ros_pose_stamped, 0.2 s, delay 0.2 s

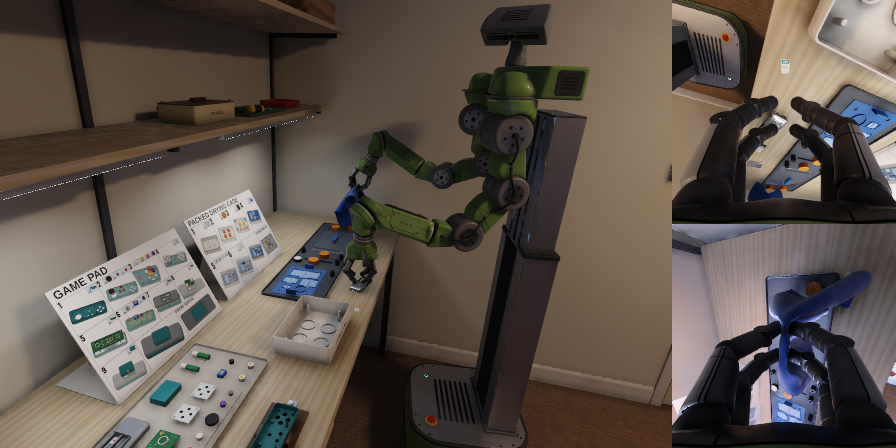R 532 -392 243, 41 -18 -90, -90 9 -43, 1, tips 18 -8 145, 18 9 144, -18 8 144, -18 -9 145. L 461 225 115, 5 -24 -97, 98 21 0, 13, tips 18 15 146, 18 -15 147, -18 -15 146, -18 15 146. Base. Camera 399 1378 730, 11 -93 -35, -99 -13 3
right_pose: {position: {x: 0.5317, y: -0.3920, z: 0.2433}, orientation: {x: -0.642, y: 0.732, z: -0.209, w: 0.094}}
right_gripper: {position: 0.0009}
right_thumb: {thumb_x: 0.0183, thumb_y: -0.0076, thumb_z: 0.1450}
right_index: {index_x: 0.0184, index_y: 0.0093, index_z: 0.1443}
right_middle: {middle_x: -0.0184, middle_y: 0.0080, middle_z: 0.1445}
right_ring: {ring_x: -0.0184, ring_y: -0.0087, ring_z: 0.1451}
left_pose: {position: {x: 0.4609, y: 0.2252, z: 0.1152}, orientation: {x: 0.623, y: 0.773, z: -0.075, w: 0.095}}
left_gripper: {position: 0.0132}
left_thumb: {thumb_x: 0.0183, thumb_y: 0.0145, thumb_z: 0.1464}
left_index: {index_x: 0.0184, index_y: -0.0147, index_z: 0.1466}
left_middle: {middle_x: -0.0184, middle_y: -0.0147, middle_z: 0.1462}
left_ring: {ring_x: -0.0184, ring_y: 0.0147, ring_z: 0.1463}
base: {forward: 0.0000, left: 0.0000, turn_left: 0.000}

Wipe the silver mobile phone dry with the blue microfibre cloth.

right_pose: {position: {x: 0.5241, y: -0.3996, z: 0.2983}, orientation: {x: -0.626, y: 0.713, z: -0.288, w: 0.131}}
right_gripper: {position: 0.0000}
right_thumb: {thumb_x: 0.0183, thumb_y: 0.0189, thumb_z: 0.1282}
right_index: {index_x: 0.0184, index_y: -0.0278, index_z: 0.1181}
right_middle: {middle_x: -0.0184, middle_y: -0.0290, middle_z: 0.1181}
right_ring: {ring_x: -0.0184, ring_y: 0.0294, ring_z: 0.1179}
left_gripper: {position: 0.0135}
left_thumb: {thumb_x: 0.0182, thumb_y: 0.0143, thumb_z: 0.1465}
left_index: {index_x: 0.0184, index_y: -0.0149, index_z: 0.1466}
left_middle: {middle_x: -0.0184, middle_y: -0.0146, middle_z: 0.1461}
left_ring: {ring_x: -0.0184, ring_y: 0.0152, ring_z: 0.1464}
base: {forward: -0.0001, left: -0.0001, turn_left: 0.000}
